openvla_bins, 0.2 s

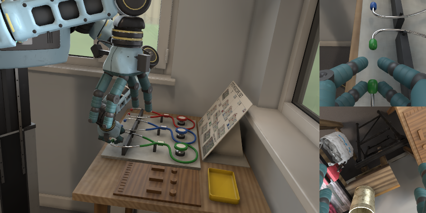R -76 9 552, -10 95 31, 54 -21 81, 112, tips 19 -66 131, 19 66 131, -19 66 131, -19 -66 131. L -189 125 1081, 0 45 89, 99 11 -6, 11, tips 18 13 131, 19 -14 131, -19 -13 131, -19 13 131. Base. Camera 522, 9 -95 -31

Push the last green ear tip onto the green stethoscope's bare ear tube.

128 128 128 128 128 128 255 128 128 128 128 128 128 128 128 128 128 128 128 128 128 128 128 128 128 25 128 128 128 128 128 128 128 128 128 128 128 128 128 128 128
